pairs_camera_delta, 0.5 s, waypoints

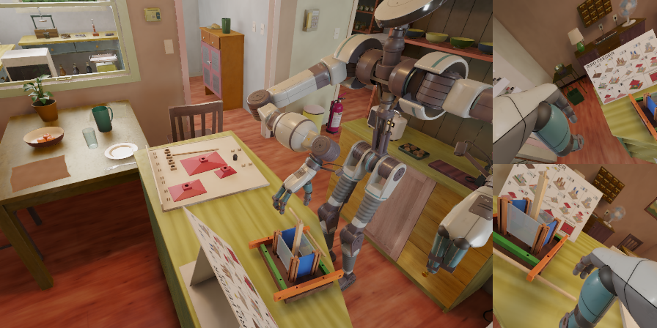R 183 160 1103, -3 82 57, -93 18 -31, 93, tips 22 1 153, 33 113 155, 9 117 154. L 394 194 574, -3 83 56, 77 -34 54, 15, tips 21 -33 153, 23 -83 155, 8 -54 93. Base. Camera 822, 2 -83 -56

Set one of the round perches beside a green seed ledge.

R: position x=+0 y=+6 z=+4 rotation rx=+0.4 ry=-0.2 rz=+0.2 grip=-39 thumb thumb_x=+0 thumb_y=+20 thumb_z=+0 index index_x=+0 index_y=-21 index_z=+0 middle middle_x=+0 middle_y=-21 middle_z=+0 | L: grip=-1 thumb thumb_x=+0 thumb_y=+0 thumb_z=+0 index index_x=+0 index_y=+1 index_z=+0 middle middle_x=+0 middle_y=+0 middle_z=+0 | base forward=+0 left=+0 turn_left=+0.0
